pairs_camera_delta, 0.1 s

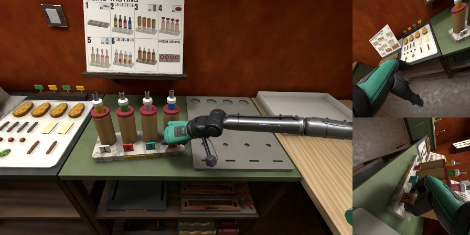R -13 94 649, -10 32 94, -99 2 -12, 18, tips 16 24 124, 15 68 125, 7 45 63, -10 43 56, -22 42 51. L -496 133 281, -4 78 62, 37 59 -72, 96, tips 15 12 123, 21 -106 124, 4 -106 125, -13 -107 122, -28 -104 102. Base. Head -22 33. Camera 538, 4 -78 -62

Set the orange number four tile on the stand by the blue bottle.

R: position x=+0 y=-1 z=+0 grip=-13 thumb thumb_x=+0 thumb_y=-1 thumb_z=+0 index index_x=+0 index_y=+1 index_z=+0 middle middle_x=+0 middle_y=-1 middle_z=+0 ring ring_x=+0 ring_y=+0 ring_z=+0 little little_x=+0 little_y=+0 little_z=+0 | L: position x=+0 y=+0 z=+0 | base forward=+0 left=+0 turn_left=+0.0 | head pan=+0.2 tilt=-0.1
